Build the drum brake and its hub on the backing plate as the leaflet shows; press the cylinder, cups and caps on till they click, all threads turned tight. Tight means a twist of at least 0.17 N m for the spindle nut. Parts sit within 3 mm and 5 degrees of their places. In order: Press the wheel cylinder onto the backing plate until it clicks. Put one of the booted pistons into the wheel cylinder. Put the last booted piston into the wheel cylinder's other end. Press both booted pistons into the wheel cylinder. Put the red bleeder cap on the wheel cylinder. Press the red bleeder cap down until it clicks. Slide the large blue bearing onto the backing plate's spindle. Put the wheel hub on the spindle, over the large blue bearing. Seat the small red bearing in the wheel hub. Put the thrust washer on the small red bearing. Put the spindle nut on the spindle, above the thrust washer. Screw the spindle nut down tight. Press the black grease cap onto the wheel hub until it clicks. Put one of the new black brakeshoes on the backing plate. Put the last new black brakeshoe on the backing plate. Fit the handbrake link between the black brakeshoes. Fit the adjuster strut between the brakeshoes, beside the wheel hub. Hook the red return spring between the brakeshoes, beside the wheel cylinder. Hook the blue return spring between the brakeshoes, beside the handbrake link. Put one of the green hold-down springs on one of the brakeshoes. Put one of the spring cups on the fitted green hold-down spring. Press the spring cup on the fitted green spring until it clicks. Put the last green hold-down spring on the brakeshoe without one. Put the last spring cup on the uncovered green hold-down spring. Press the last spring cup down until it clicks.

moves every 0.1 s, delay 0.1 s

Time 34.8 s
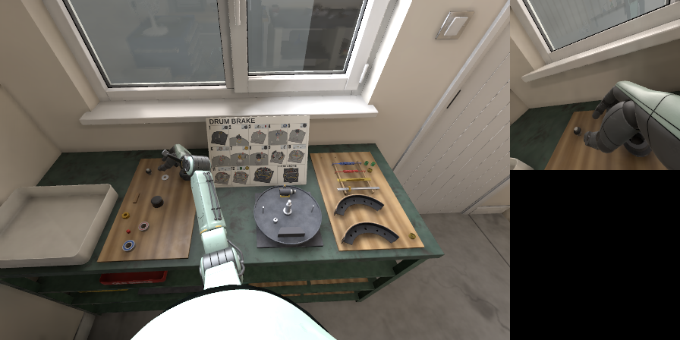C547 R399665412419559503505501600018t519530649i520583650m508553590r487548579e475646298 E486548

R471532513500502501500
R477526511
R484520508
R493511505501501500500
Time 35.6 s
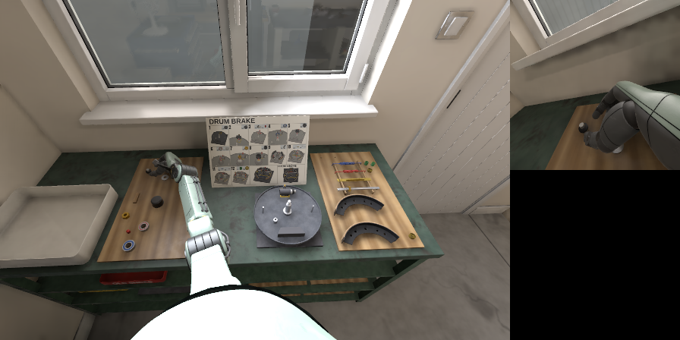C547 R385679418418557505506500600018t519530649i520583650m508553590r487548579e466637307 E486548

hold
R493502501
R487503502
R485504502
R487505501
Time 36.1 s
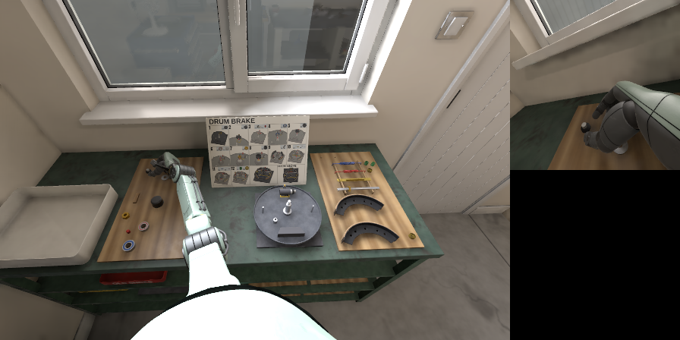C547 R382680419418557505506500600018t519530649i520583650m508553590r487548579e464636308 E486548

R490506500
R493505500
R496502501
hold
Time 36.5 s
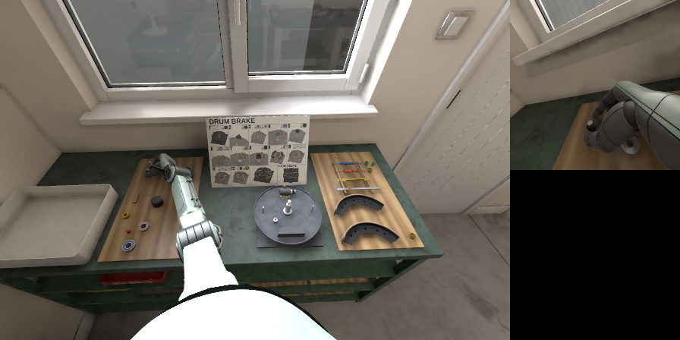C547 R378682419418557505506500600018t519530649i520583650m508553590r487548579e461632310 E486548

R500500500
hold
Rt500502500i500499500
Rt500505500i500496500
hold
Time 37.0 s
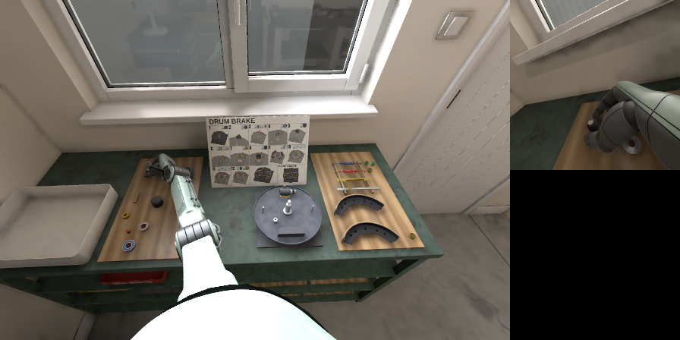C547 R377683419418557505507500600017t520531649i520582650m508553590r487548579e461632311 E486548

Rt500505500i500495500
Rt500504500i501495500
Rt500504500i501495500
Rt500501500i500499500
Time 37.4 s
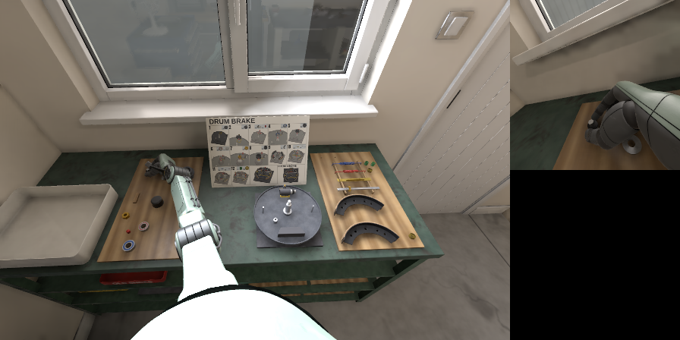C547 R377683419418557505507500600009t520536649i521577650m508553590r487548579e461632311 E486548

Rt501514496i502487496m500500498r500500498
Rt502527490i504474490m500499496r500500496
Rt504536484i506465484
Rt504534485m500500496r500500496
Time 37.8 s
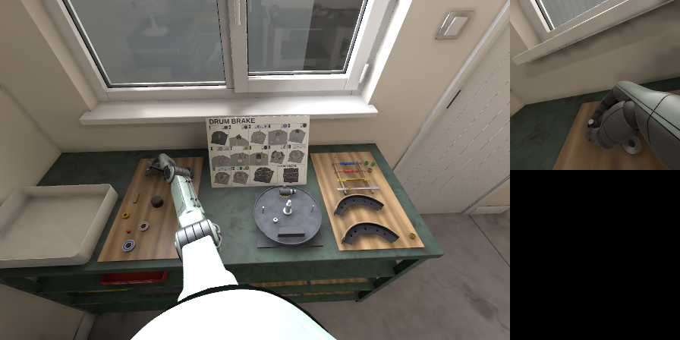C547 R377683419418557505507500600006t519539648i521575650m508552587r487548577e461632311 E486548

Rt505534485i507465484m500500496r500500497
Rm500500496r500500497
Rm500500496r500501497
hold
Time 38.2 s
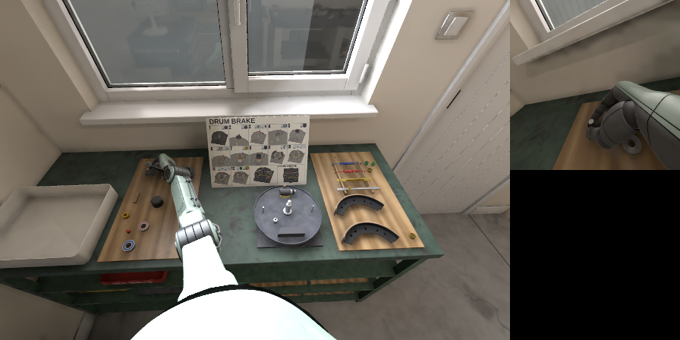C547 R377683419418557505507500600005t519540648i521575650m508552582r487548573e461632311 E486548

R500498500i507465484m500500496r500501497
R500491500
R501484500m500501497r500501498
R503478499500500499500
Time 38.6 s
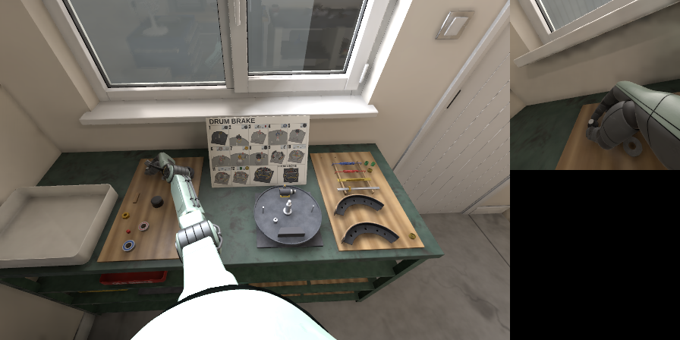C547 R377680419418557505507500600005t519540648i521575650m508552578r487550569e461632310 E486548

R508475497500500497500m500501498r500502498
R519477494500499493500
R530482491499499489500
R539485489499500486500
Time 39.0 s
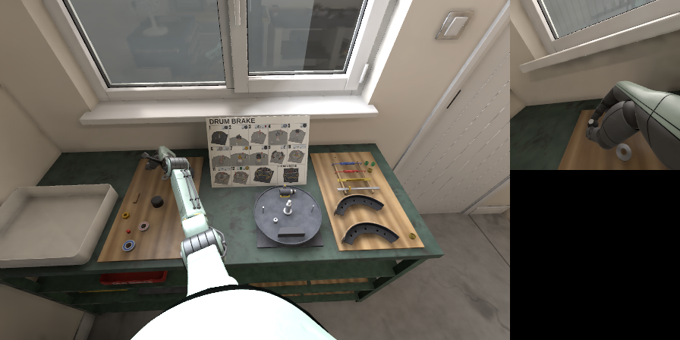C547 R384671417423564505506500600005t519540648i521575650m508554576r486552567e464637306 E486548

R547487486499499483500
R553489484499499480500
R554490484499499479500
R554490484499498479500
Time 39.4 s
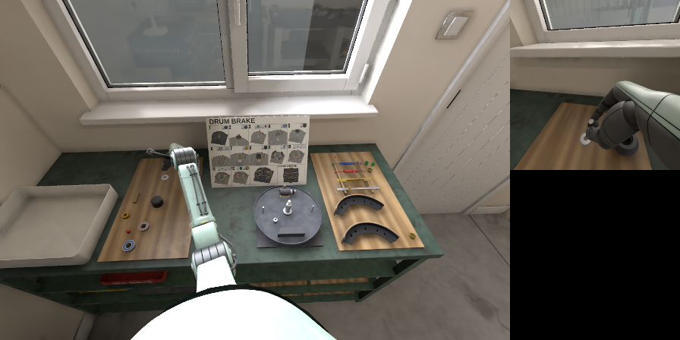C547 R406665411443582505507499600005t519540648i521575650m508554575r486552567e470643301 E486548

R554490484499498479500
R554491484499498479500
R554491483499499478500
R553491483499499477500
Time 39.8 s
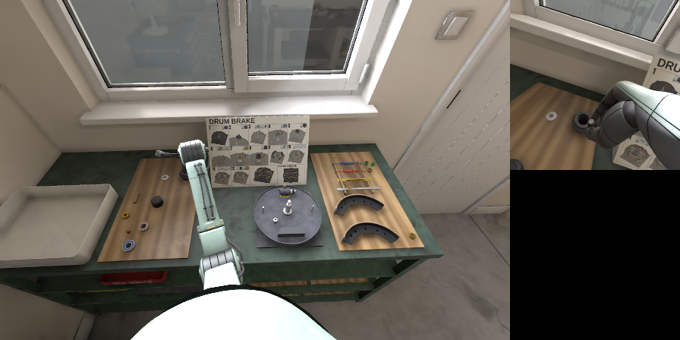C547 R431662404470595504505497600005t519540648i521575650m508554575r486552567e475647298 E486548

R553493484499498475500
R552494484499498473500
R552494484500499471500
R551496484500499469500
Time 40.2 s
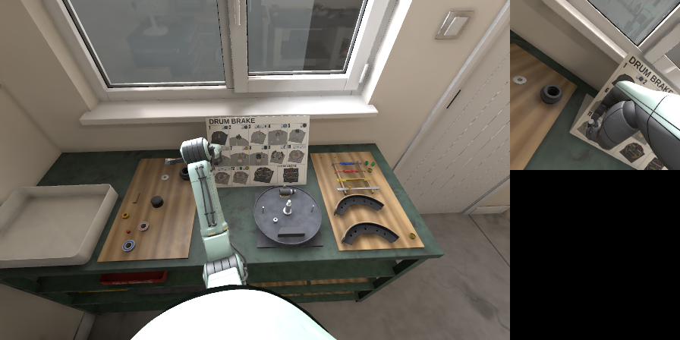C547 R456658396507600504503496600005t519540648i521575650m508554575r486552567e477649295 E486548

R550497483499499467500
R549498484500499466500
R549500485500498465500
R549502485500498466500
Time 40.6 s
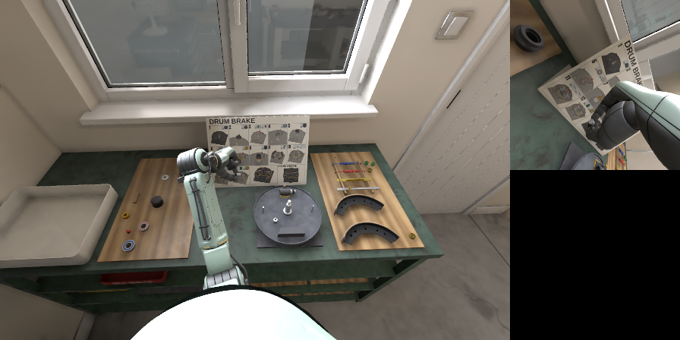C547 R480656389552586505500494600005t519540648i521575650m508554575r486552567e478652289 E486548

R549504485501499467500
R543514487500499480500
R532530491499499501500
R525537496499500516500
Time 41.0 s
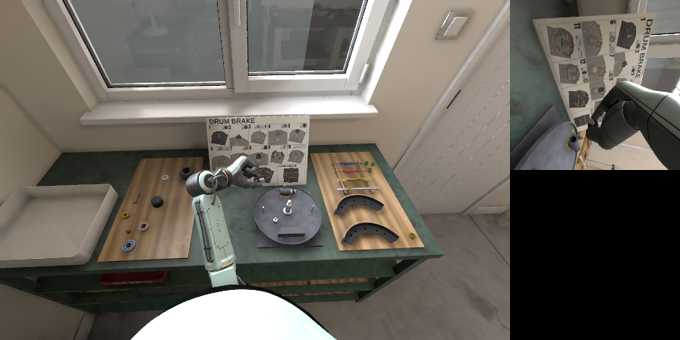C547 R501660383577564506497494600005t519540648i521575650m508554575r486552567e483658276 E486548

R524534499499501521500
R524524501499500518500
R523511501500500510500
R517503500500500503500
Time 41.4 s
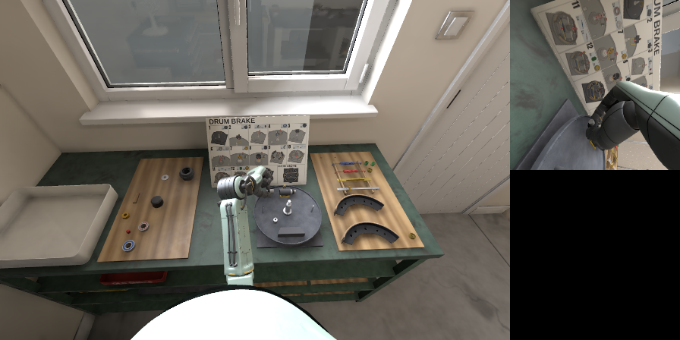C547 R511673382557582505499495600005t519540648i521575650m508554575r486552567e490660271 E486548

hold
hold
R500500500
hold
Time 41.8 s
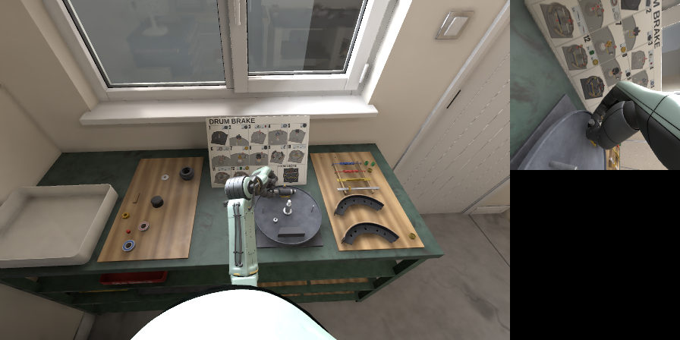C547 R514674382557582505499495600005t519540648i521575650m508554575r486552567e491661271 E486548

R501500500
R503500500
R505500500
R505501500
R503500500t506534486
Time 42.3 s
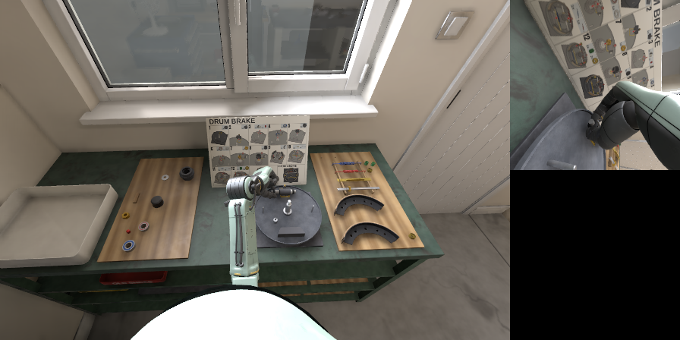C547 R515674382557582505499495600005t519540648i521575650m508554575r486552567e492661271 E486548

R501500500
hold
hold
R502500500500499500500
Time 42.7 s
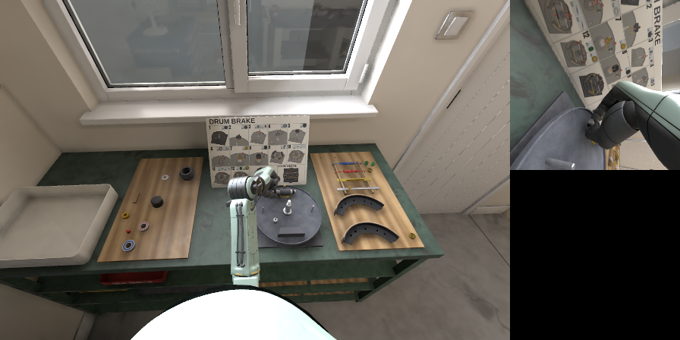C547 R516674382557582505499495600006t521539648i521575650m508554575r486552567e492661271 E486548

R505501500500498500500
R507501500
R508501500
R509501500
